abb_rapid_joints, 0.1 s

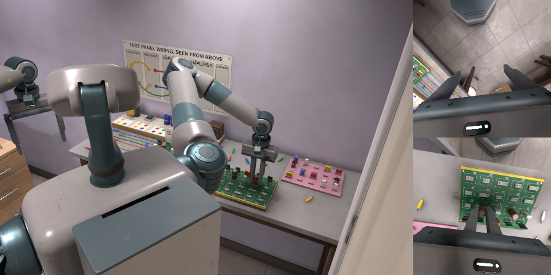R joints 105 21 107 125 92 63 98, 228 -625 45, 0 -1 -100, 89 46 0, 20. L joints 104 17 -88 86 -77 97 -110, 623 29 254, 0 0 -100, 0 100 0, 128. Torso joints 648. Base. Camera -440 150 837, 68 -53 -51, -61 -80 2
T_ROB_R: MoveAbsJ [105.4,20.9,107.3,125.3,91.5,63.2,98.4], vmax, fine, tool0;
T_ROB_R: g_MoveTo 20.3;
T_ROB_L: MoveAbsJ [103.9,16.8,-87.5,86.1,-77.2,97.3,-109.7], vmax, fine, tool0;
T_ROB_L: g_MoveTo 128.0;
Set_torso [647.9];
Set_base [0.0,0.0,0.0];

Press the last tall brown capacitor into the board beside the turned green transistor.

T_ROB_R: MoveAbsJ [104.2,21.3,109.4,124.8,93.2,62.6,98.1], vmax, fine, tool0;
T_ROB_R: g_MoveTo 0.0;
T_ROB_L: MoveAbsJ [103.9,16.6,-87.5,85.7,-77.2,97.4,-109.8], vmax, fine, tool0;
Set_torso [647.0];
